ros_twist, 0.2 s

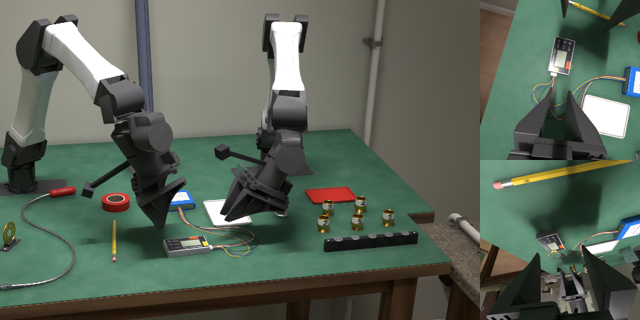R 384 -38 71, 0 52 -86, -100 5 3, 75. L 397 103 69, 6 -48 -87, -100 -7 -3, 28. Camera 1800 -252 801, -89 24 -39, 24 97 4

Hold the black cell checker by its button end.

right_twist: {linear: {x: 0.073, y: 0.046, z: -0.098}, angular: {x: 0.08, y: -0.07, z: 0.31}}
right_gripper: {position: 0.075}
left_twist: {linear: {x: 0.072, y: -0.069, z: -0.097}, angular: {x: 0.03, y: 0.13, z: -0.13}}
left_gripper: {position: 0.028}
